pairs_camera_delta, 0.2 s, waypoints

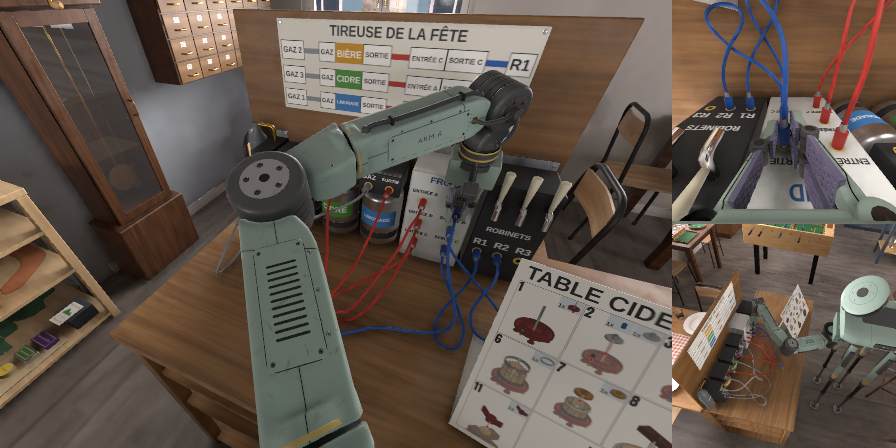R 260 -27 620, 8 65 76, -93 -23 29, 15. Base. Camera 563, 0 -78 -63

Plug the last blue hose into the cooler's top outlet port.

position x=+1 y=-2 z=+2 rotation rx=+0.2 ry=+0.1 rz=+0.0 grip=-15 | base forward=+0 left=+0 turn_left=+0.0
